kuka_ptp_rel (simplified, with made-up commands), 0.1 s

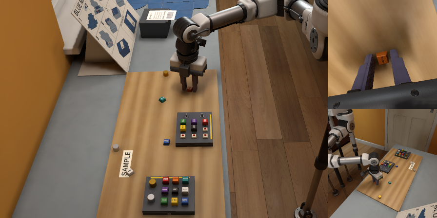R joints 88 78 -94 119 -102 92 141, 614 -190 26, 0 0 -100, -94 33 0, 27. Torso joints 589. Base. Camera 570 855 885, 10 -73 -67, -99 -5 -9

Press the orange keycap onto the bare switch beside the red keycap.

PTP_REL {A1 0.09, A2 0.01, A3 -0.16, A4 0.10, A5 -0.04, A6 -0.08, A7 -0.43}
GRIP(0.0)
